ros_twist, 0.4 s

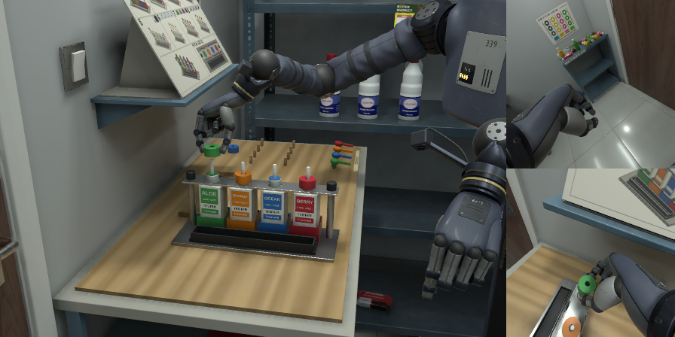R 643 -224 217, 19 32 -93, 85 -52 0, 20, tips 16 22 124, 15 69 125, 7 45 63, -10 43 56, -22 42 50. L 499 410 202, 24 -5 -97, -69 -71 -14, 0, tips 15 -37 124, 17 -57 126, 6 -44 74, -10 -40 66, -21 -39 60. Base. Camera 915 931 610, -29 -89 -35, -95 31 -1

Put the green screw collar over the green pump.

right_twist: {linear: {x: 0.003, y: -0.004, z: -0.033}, angular: {x: -0.01, y: -0.02, z: 0.00}}
right_gripper: {position: 0.005}
right_thumb: {thumb_x: 0.000, thumb_y: 0.000, thumb_z: 0.000}
right_index: {index_x: 0.000, index_y: 0.000, index_z: 0.000}
right_middle: {middle_x: 0.000, middle_y: 0.000, middle_z: 0.000}
right_ring: {ring_x: 0.000, ring_y: 0.000, ring_z: 0.000}
right_little: {little_x: 0.000, little_y: 0.000, little_z: 0.000}
left_twist: {linear: {x: 0.000, y: 0.000, z: 0.000}, angular: {x: 0.00, y: 0.00, z: 0.00}}
left_gripper: {position: 0.000}
left_thumb: {thumb_x: 0.000, thumb_y: 0.000, thumb_z: 0.000}
left_index: {index_x: 0.000, index_y: 0.000, index_z: 0.000}
left_middle: {middle_x: 0.000, middle_y: 0.000, middle_z: 0.000}
left_ring: {ring_x: 0.000, ring_y: 0.000, ring_z: 0.000}
left_little: {little_x: 0.000, little_y: 0.000, little_z: 0.000}
cmd_vel: {linear: {x: 0.000, y: 0.000}, angular: {z: 0.000}}
